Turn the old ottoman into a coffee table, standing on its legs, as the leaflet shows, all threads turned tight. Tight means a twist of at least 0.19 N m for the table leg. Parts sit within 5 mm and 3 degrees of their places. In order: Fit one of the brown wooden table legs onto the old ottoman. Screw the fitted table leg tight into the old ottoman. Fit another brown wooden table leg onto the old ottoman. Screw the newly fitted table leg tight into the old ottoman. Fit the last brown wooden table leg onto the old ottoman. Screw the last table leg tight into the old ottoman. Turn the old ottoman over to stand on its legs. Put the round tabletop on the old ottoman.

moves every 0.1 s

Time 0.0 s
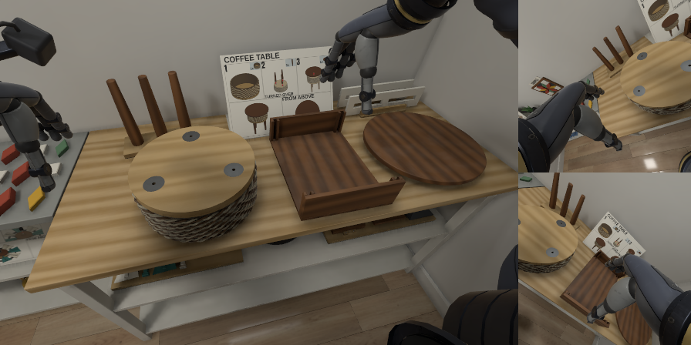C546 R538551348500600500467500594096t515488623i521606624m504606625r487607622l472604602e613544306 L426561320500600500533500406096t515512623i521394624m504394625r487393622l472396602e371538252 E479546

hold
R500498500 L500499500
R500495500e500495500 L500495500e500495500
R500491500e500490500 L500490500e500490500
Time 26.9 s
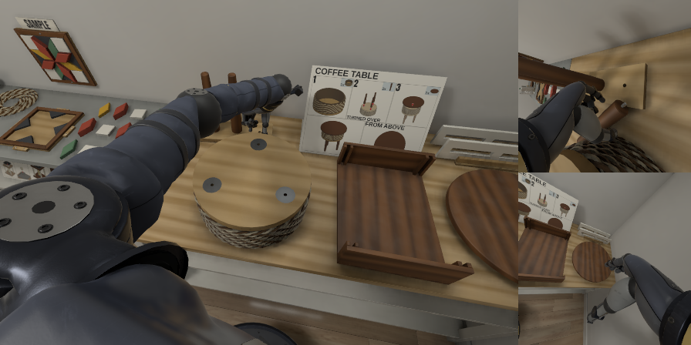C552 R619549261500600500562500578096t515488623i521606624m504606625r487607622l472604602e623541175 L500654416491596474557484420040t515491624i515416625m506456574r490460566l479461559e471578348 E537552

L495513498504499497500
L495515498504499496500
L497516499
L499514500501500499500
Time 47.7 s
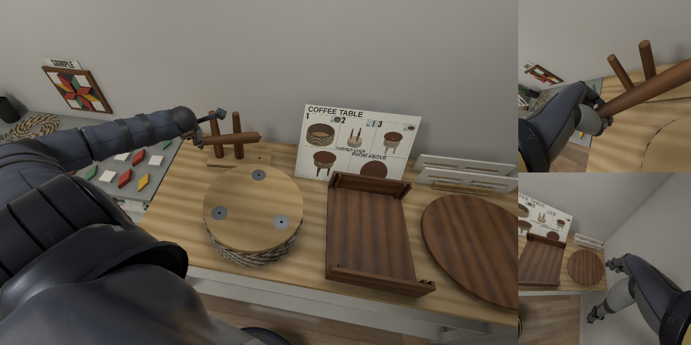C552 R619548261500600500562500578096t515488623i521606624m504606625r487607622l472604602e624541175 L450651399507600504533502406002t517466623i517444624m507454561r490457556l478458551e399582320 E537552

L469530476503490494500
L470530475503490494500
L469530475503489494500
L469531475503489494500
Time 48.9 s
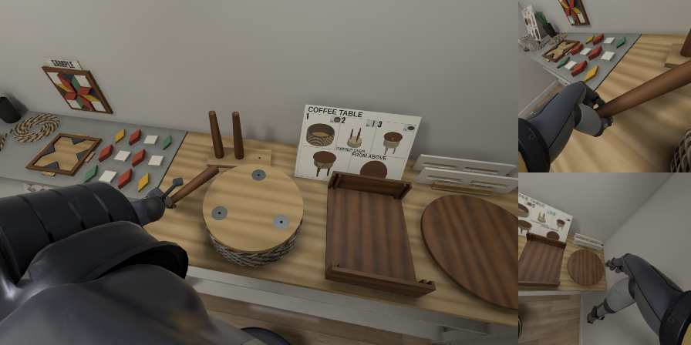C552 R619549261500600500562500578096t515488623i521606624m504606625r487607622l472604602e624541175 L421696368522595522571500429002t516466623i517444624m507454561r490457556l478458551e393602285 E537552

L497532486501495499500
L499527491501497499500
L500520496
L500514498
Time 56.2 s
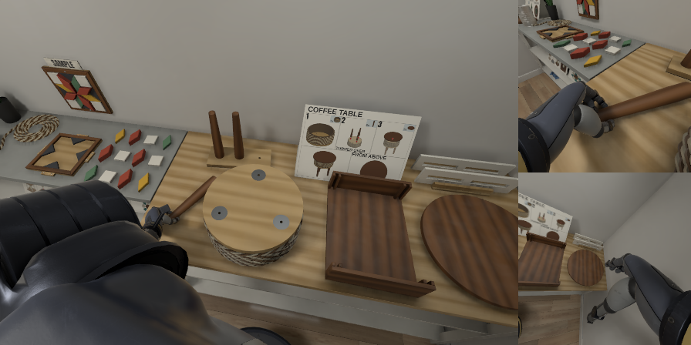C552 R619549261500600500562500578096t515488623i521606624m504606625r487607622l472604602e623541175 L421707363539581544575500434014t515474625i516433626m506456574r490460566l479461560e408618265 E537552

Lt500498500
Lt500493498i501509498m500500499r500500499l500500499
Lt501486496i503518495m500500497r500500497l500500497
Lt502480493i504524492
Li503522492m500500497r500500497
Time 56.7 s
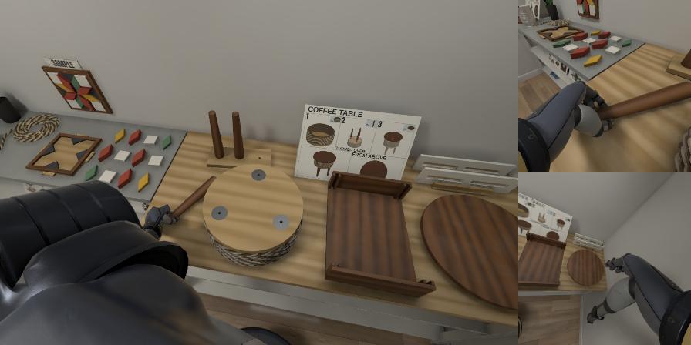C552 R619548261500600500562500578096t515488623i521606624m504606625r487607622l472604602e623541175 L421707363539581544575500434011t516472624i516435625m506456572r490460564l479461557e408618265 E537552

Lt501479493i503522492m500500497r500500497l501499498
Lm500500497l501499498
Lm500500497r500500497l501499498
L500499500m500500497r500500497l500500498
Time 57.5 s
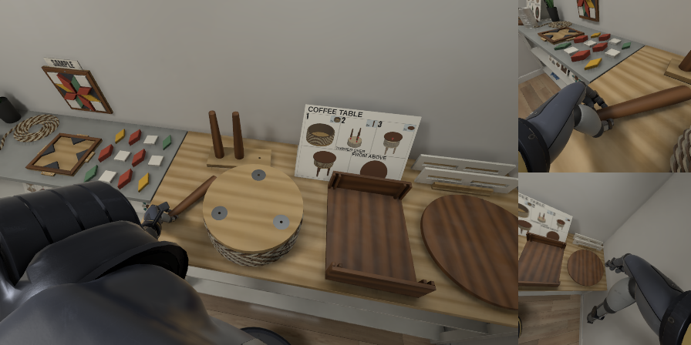C552 R619548261500600500562500578096t515488623i521606624m504606625r487607622l472604602e623541175 L421702363539581544575500434011t515472624i515435625m507456565r490459558l479460552e404615265 E537552

L505471505m500499498r500499499l500499499e479481505
L506469507e480481507
L508469509e482481509
L509469510r499499499l500499499e485483511
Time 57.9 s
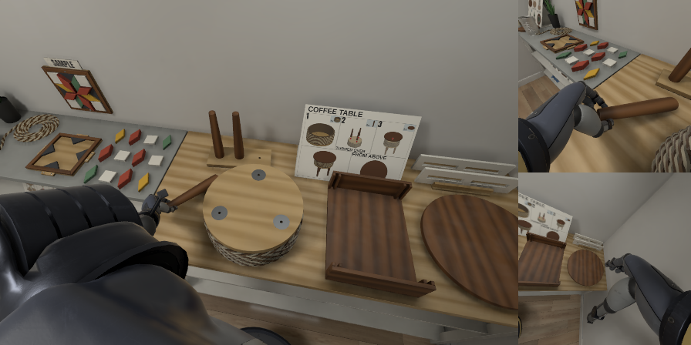C552 R619548261500600500562500578096t515488623i521606624m504606625r487607622l472604602e624541175 L423689366539581544575500434011t515472624i515435625m507455563r490458557l478459552e395607268 E537552

L510470512e487484513
L511472514e489486515
L513473515e491488516
L514474516e493490517
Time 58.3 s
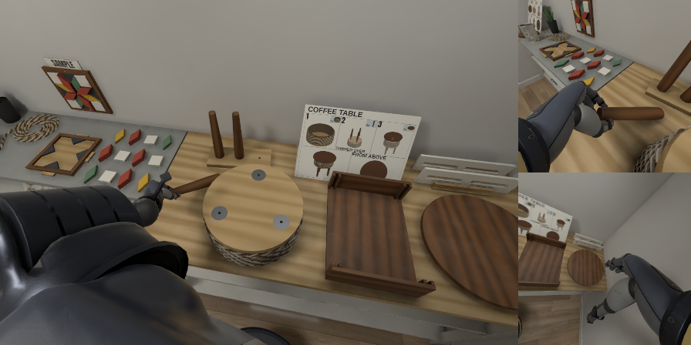C552 R619549261500600500562500578096t515488623i521606624m504606625r487607622l472604602e624541175 L428677371539581544575500434011t514472624i515435625m507455563r490458556l478458551e391601274 E537552

L514475518e496492519
L515476519e498493520
L516477519e499494522
L517479520499500501500e500494526
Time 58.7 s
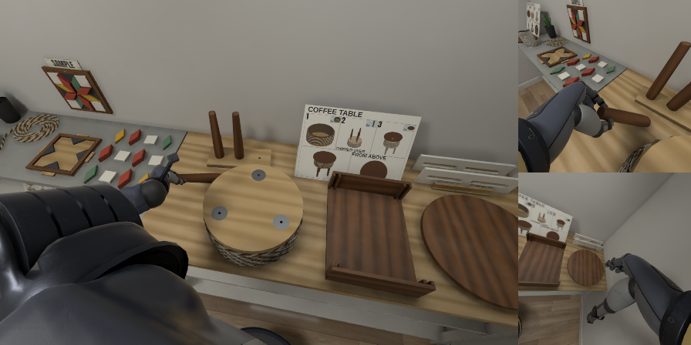C552 R619549261500600500562500578096t515488623i521606624m504606625r487607622l472604602e623541175 L435667379539581544575500434011t514472624i515435625m507455563r490458556l478458551e389597283 E537552

L518480521495500504500e502491535
L518481522491500507500e505488543
L518483522489500509500e510489545
L518484522489500510500e515493544
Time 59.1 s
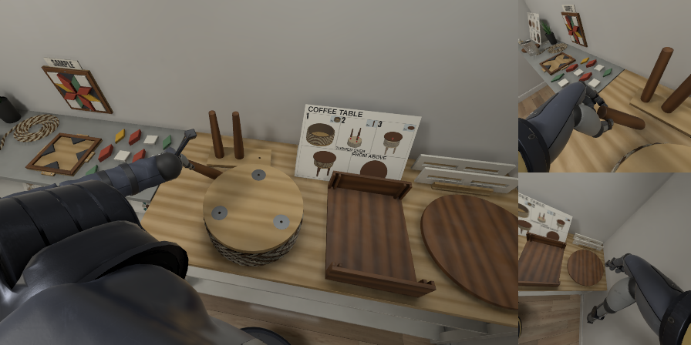C552 R619548261500600500562500578096t515488623i521606624m504606625r487607622l472604602e624541175 L443659388531589535575500434011t514472624i515435625m507455563r490458556l478458551e392593300 E537552

L519484522488501510500t504479493r500499500
L519485522488501510500
L519484523488500510500
L520483523488500510500
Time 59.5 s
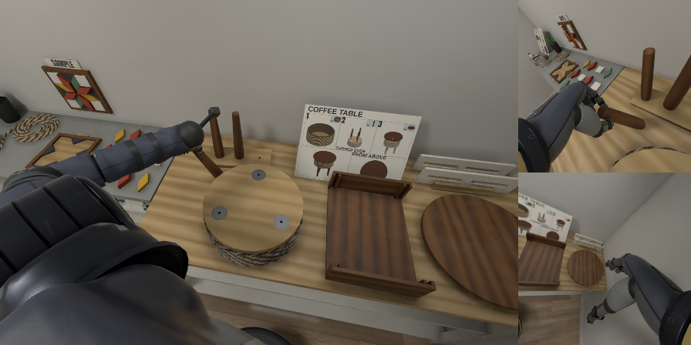C552 R619548261500600500562500578096t515488623i521606624m504606625r487607622l472604602e624541175 L450653396516597518575500434011t515471624i515435625m507455563r490457556l478458551e403594316 E537552

L520482523489500510500
L519482522490500509500
L516482518492500507500
L512483513494500505500
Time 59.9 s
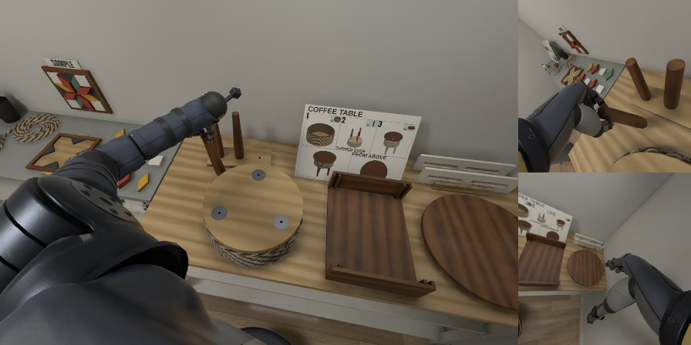C552 R619548261500600500562500578096t515488623i521606624m504606625r487607622l472604602e623541175 L458646405502600503575500434011t515471624i515435625m507455563r490457556l478458551e419597328 E537552

L506485507
L502488502
L499492500
hold
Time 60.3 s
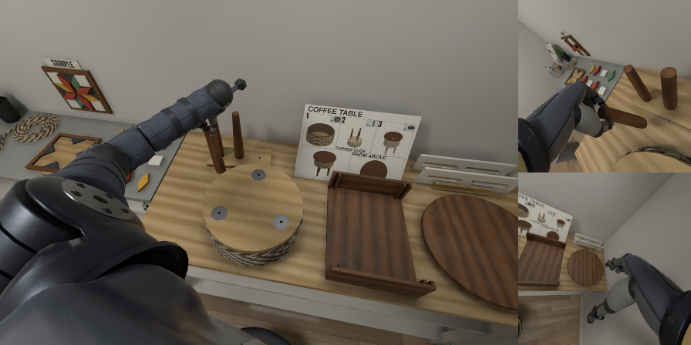C552 R619548261500600500562500578096t515488623i521606624m504606625r487607622l472604602e624541175 L459641406500600500575500434011t516471624i515435625m507455563r490457556l478458551e422597331 E537552

L500499500500500500500
hold
L501499500
L500494500501500499500
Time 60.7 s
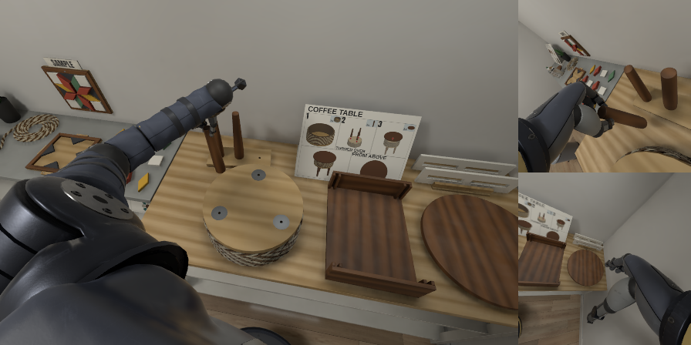C552 R619548261500600500562500578096t515488623i521606624m504606625r487607622l472604602e623541175 L459641406500600500575500434011t516471624i515435625m507455563r490457556l478458551e422596331 E537552

L499487499502500498500
L499480499504500497500
L500476498505500496500
L499474498505500496500e488489499
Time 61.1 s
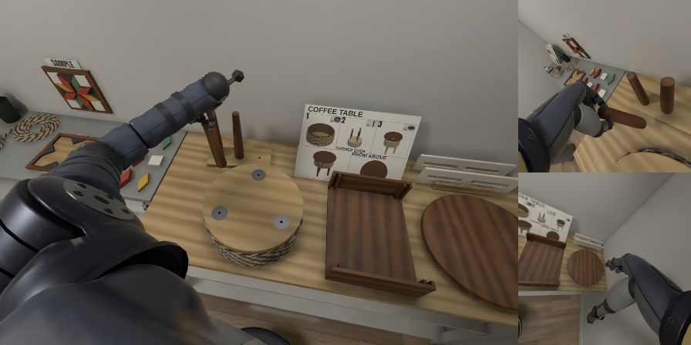C552 R619548261500600500562500578096t515488623i521606624m504606625r487607622l472604602e624541175 L459634406504600505575500434011t516471624i515435625m507455563r490457556l478458551e419594330 E537552

L499474499504500496500
L499477499504500496500
L500481499503500497500
L500482500500500500500t501479493
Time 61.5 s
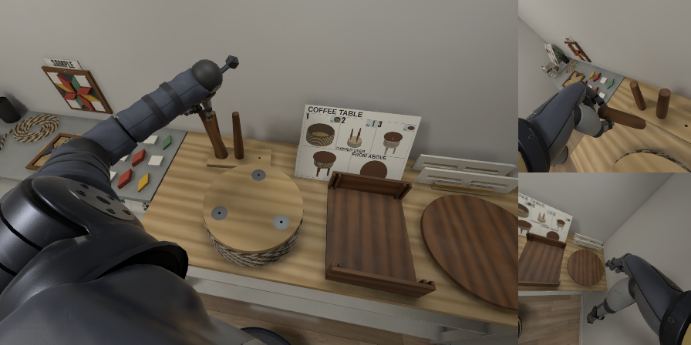C552 R619549261500600500562500578096t515488623i521606624m504606625r487607622l472604602e623541175 L459624406509599511575500434011t516471624i515435625m507455563r490457556l478458551e415591330 E537552

L501481501497500502500
L501479501495500504500
L501477500495500505500
L501478500495500504500
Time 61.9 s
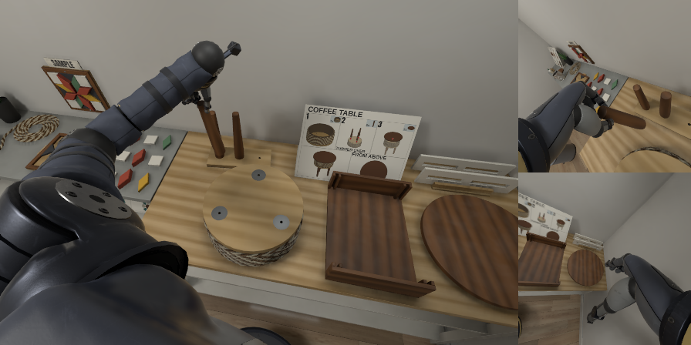C552 R619549261500600500562500578096t515488623i521606624m504606625r487607622l472604602e623541175 L459616406504600505575500434011t515471624i515435625m507455563r490457556l478458551e419588334 E537552

L500481500496500503500
L500485500497500503500
L500490500498500502500
L500495500
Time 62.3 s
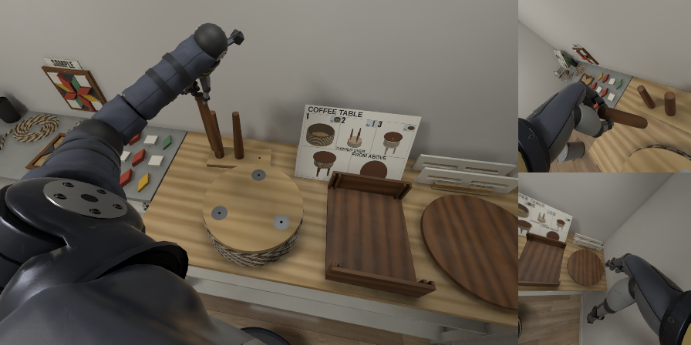C552 R619549261500600500562500578096t515488623i521606624m504606625r487607622l472604602e623541175 L459610406500600500575500434011t515471624i515435625m507455563r490457556l478458551e422586337 E537552

hold
L500499500
hold
Le498496501
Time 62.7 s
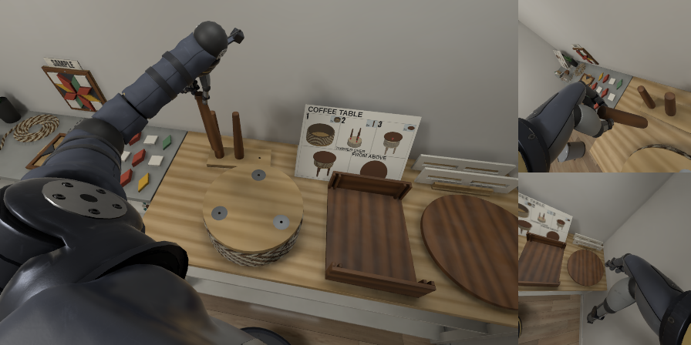C552 R619549261500600500562500578096t515488623i521606624m504606625r487607622l472604602e623541175 L459609406500600500575500434011t515471624i515435625m507455563r490457556l478458551e422586337 E537552

Le493488502
Le490481503
L500499500500500500500e490479503
Le491478503
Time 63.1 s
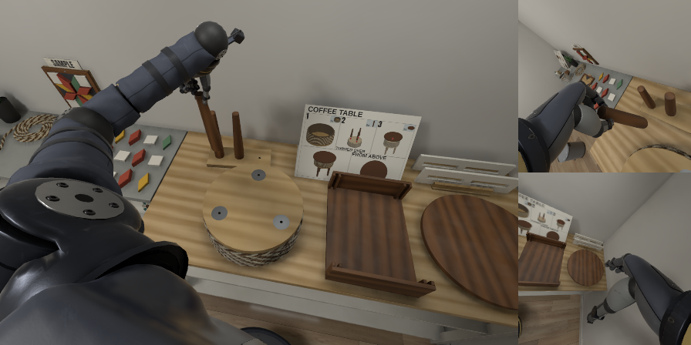C552 R619548261500600500562500578096t515488623i521606624m504606625r487607622l472604602e623541175 L459609406500600500575500434011t515471624i515435625m507455563r490457556l478458551e419579338 E537552

Le492478503
Le493480502
Le495482502
Le496483502
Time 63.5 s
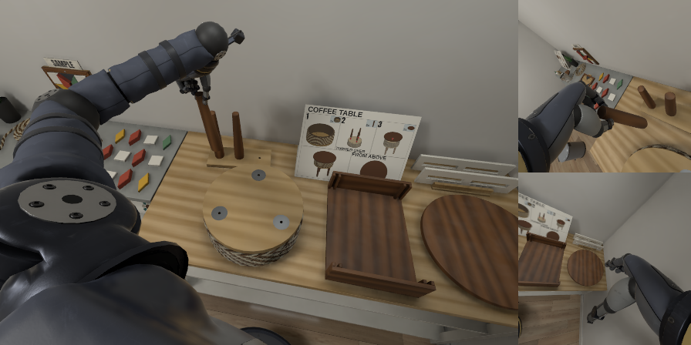C552 R619549261500600500562500578096t515488623i521606624m504606625r487607622l472604602e623541175 L459609407500600500575500434011t515471624i515435625m507455563r490457556l478458551e416571339 E537552

Le497484502
Le496483501
hold
hold
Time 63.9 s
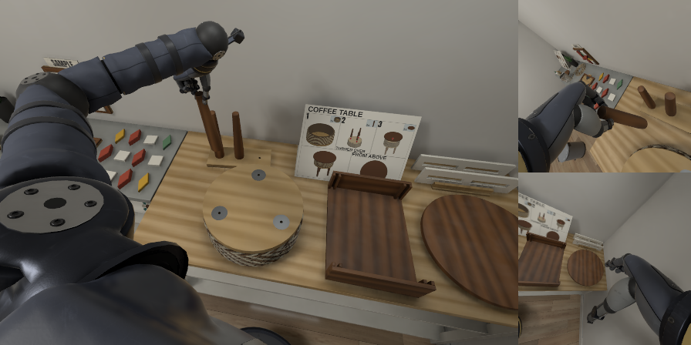C552 R619548261500600500562500578096t515488623i521606624m504606625r487607622l472604602e623541175 L459609407500600500575500434011t515471624i515435625m507455563r490457556l478458551e415564340 E537552

hold
hold
L500499499501500499500
L500499499503500497500
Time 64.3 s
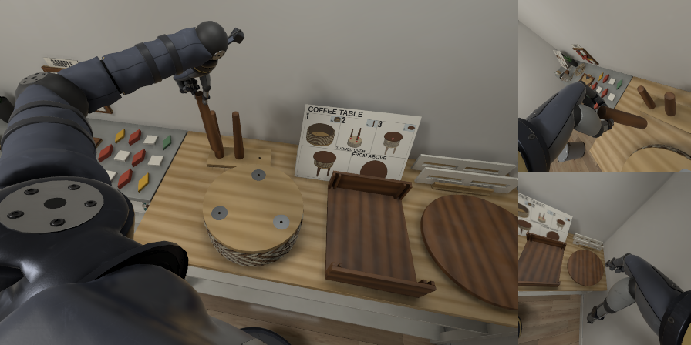C552 R619548261500600500562500578096t515488623i521606624m504606625r487607622l472604602e623541175 L459609406500600500575500434011t515471624i515435625m507455563r490457556l478458551e414564339 E537552

L499499498506500495500
L498499498507500494500
L498499498508500494500
L499499498508500494500
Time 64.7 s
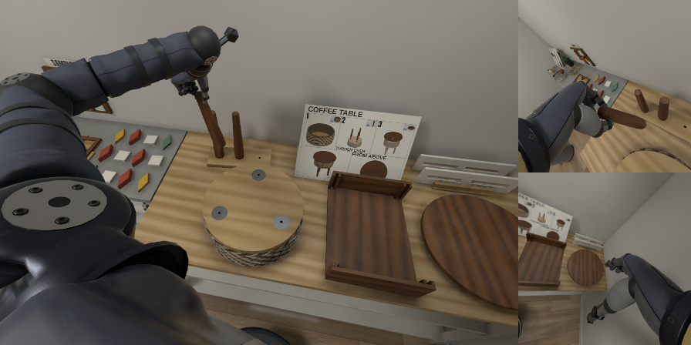C552 R619548261500600500562500578096t515488623i521606624m504606625r487607622l472604602e624541175 L459609406508599510575500434011t515471624i515435625m507455563r490457556l478458551e409563336 E537552

L500499499507500494500
L499500499505500495500
L499500499504500496500
L500499499503500497500
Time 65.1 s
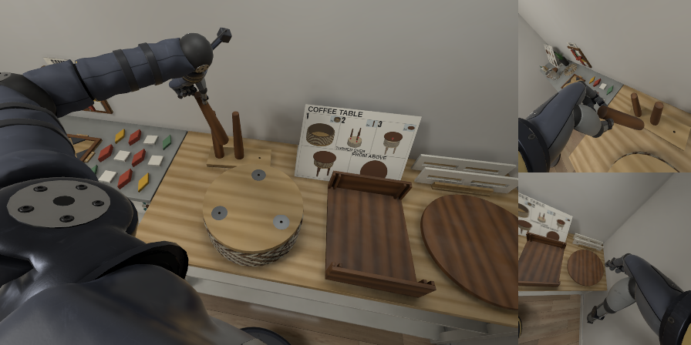C552 R619548261500600500562500578096t515488623i521606624m504606625r487607622l472604602e623541175 L459609406516597518575500434011t515471624i515435625m507455563r490457556l478458551e405561333 E537552

hold
hold
L500499500499500501500
L500499500497500503500
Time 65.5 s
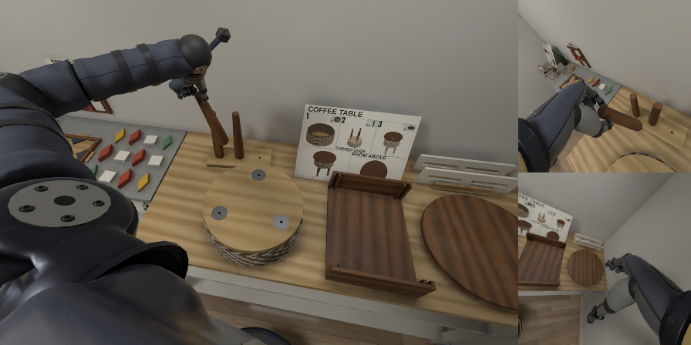C552 R619548261500600500562500578096t515488623i521606624m504606625r487607622l472604602e624541175 L459609406516597519575500434011t514471624i515435625m507455563r490457556l478458551e405560333 E537552

L501499501495500505500
L501499501493500506500
L502500501492500506500
L502499501493500506500
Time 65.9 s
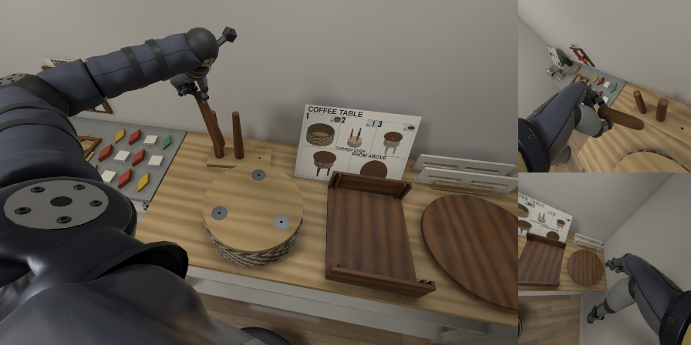C552 R619548261500600500562500578096t515488623i521606624m504606625r487607622l472604602e624541175 L459609406508599509575500434011t514471624i515435625m507455563r490457556l478458551e409563336 E537552

L501499501494500506500
L500499500495500505500
L501500500496500503500
L500499500497500502500
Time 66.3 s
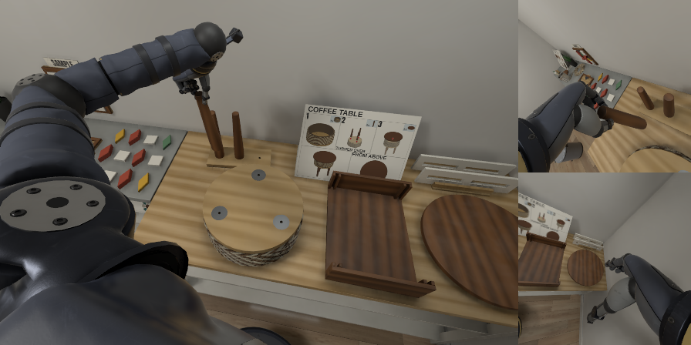C552 R619548261500600500562500578096t515488623i521606624m504606625r487607622l472604602e623541175 L459609406501600501575500434011t514471624i515435625m507455563r490457556l478458551e414565339 E537552

hold
hold
hold
L506499493500502501500
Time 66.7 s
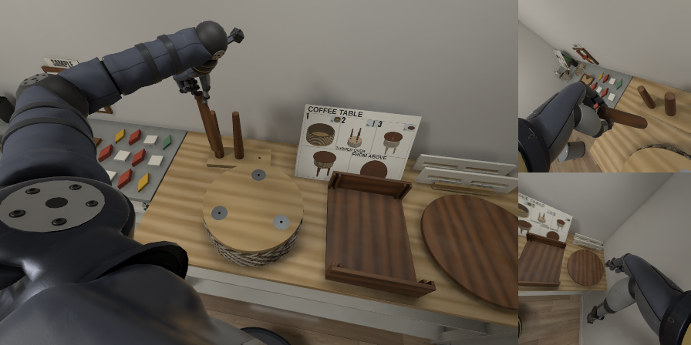C552 R619548261500600500562500578096t515488623i521606624m504606625r487607622l472604602e623541175 L459609406500600500575500434011t514471624i515435625m507455563r490457556l478458551e415565340 E537552

L514499485499504501500
L522500476499506501500
L527499470499509501500t504479493
L532499465499513501500
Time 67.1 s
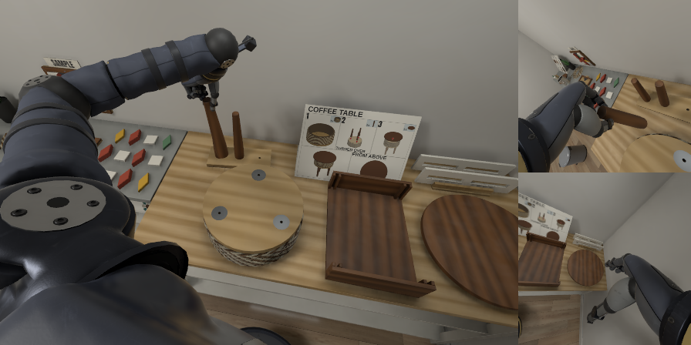C552 R619548261500600500562500578096t515488623i521606624m504606625r487607622l472604602e624541175 L468609397498600499569501427011t515471624i515435625m507455563r490457556l478458551e415566340 E537552

L535499461499515501500e503501502
L536500460499516501500e507501504
L536500461498518501500
L536500461498519501500t501479493
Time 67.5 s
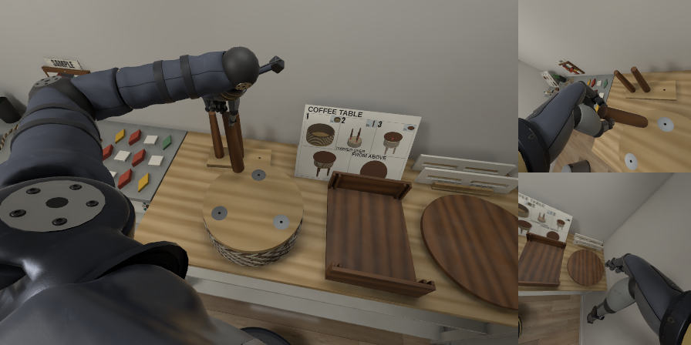C552 R619549261500600500562500578096t515488623i521606624m504606625r487607622l472604602e624541175 L482609380496600499549501413011t516471624i515435625m507455563r490457556l478458551e418567341 E537552

L536499460499519501500
L536499460499519501500
L536500461499519501500
L536500461499518501500e526503511
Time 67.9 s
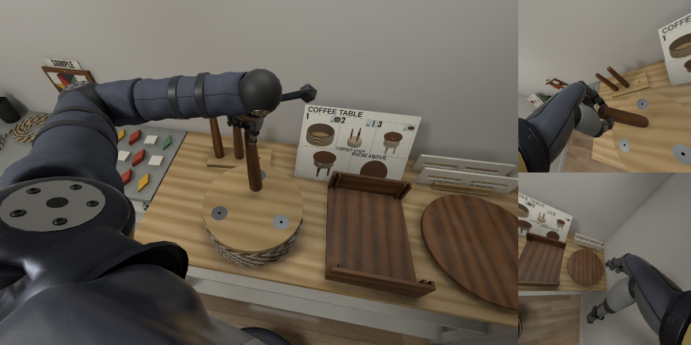C552 R619549261500600500562500578096t515488623i521606624m504606625r487607622l472604602e623541175 L497609363494600499522501403011t516471624i515435625m507455563r490457556l478458551e426571344 E537552

L536501461499516501500e530493514
L535503465500514501500e535488514
L533506470500512501500e534487513
L528508475499509501500e533487510
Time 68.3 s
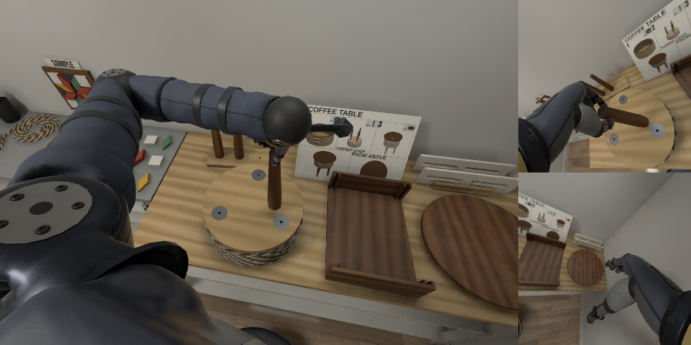C552 R619548261500600500562500578096t515488623i521606624m504606625r487607622l472604602e623541175 L510610349492600501503501400011t516471624i515435625m507455563r490457556l478458551e441568350 E537552

L522509479499506501500e529486508
L513507483e522488505
L505505486500501500500e514491503
L500502492e504494502
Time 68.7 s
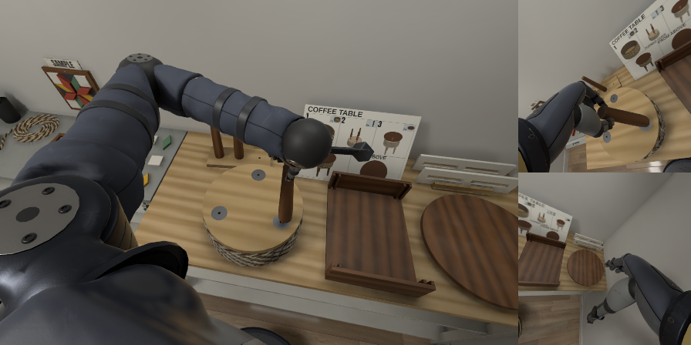C552 R619548261500600500562500578096t515488623i521606624m504606625r487607622l472604602e623541175 L518614339491600501495501400011t516471624i515435625m507455563r490457556l478458551e450563352 E537552

L499500497
hold
hold
Lt500479493
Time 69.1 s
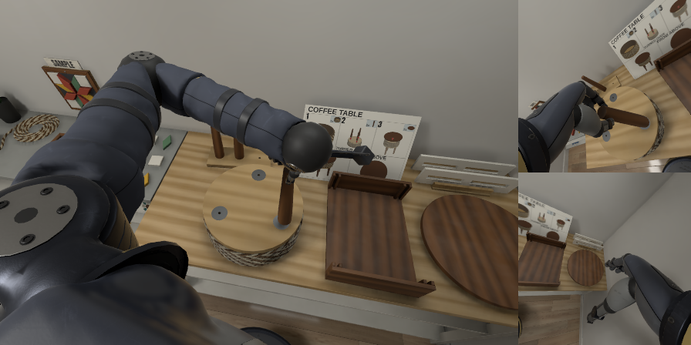C552 R619549261500600500562500578096t515488623i521606624m504606625r487607622l472604602e624541175 L518614339491600501495500400011t516471624i515435625m507455563r490457556l478458551e451562352 E537552

hold
hold
hold
L499500500
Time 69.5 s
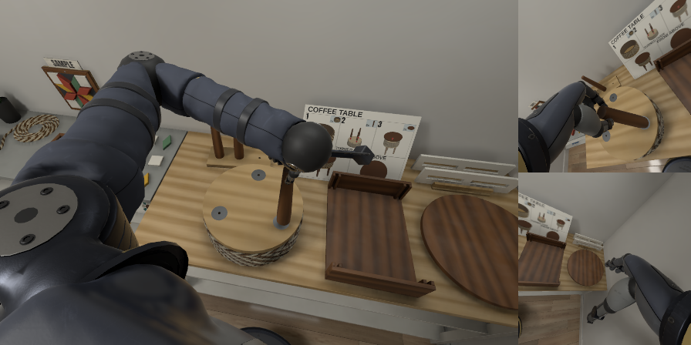C552 R619549261500600500562500578096t515488623i521606624m504606625r487607622l472604602e623541175 L518614339491600501495500400011t515471624i515435625m507455563r490457556l478458551e451562352 E537552

Le499495501
L498501501
L498501501e497492501
L498501501e498490501
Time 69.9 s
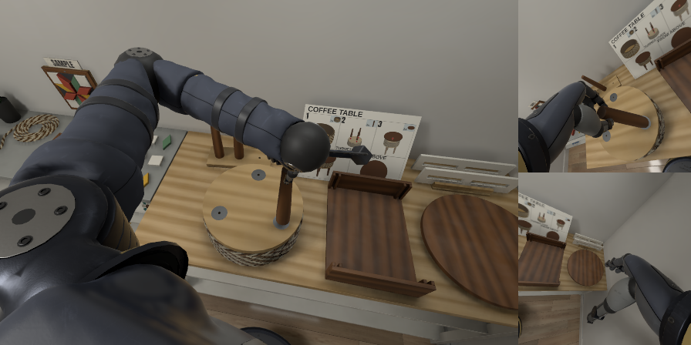C552 R619548261500600500562500578096t515488623i521606624m504606625r487607622l472604602e623541175 L517615339491600501495500400011t515471624i515435625m507455563r490457556l478458551e450560352 E537552

L497500500e497492501
L497500500e498495500
L498500501e499493500
L498502501e499495500
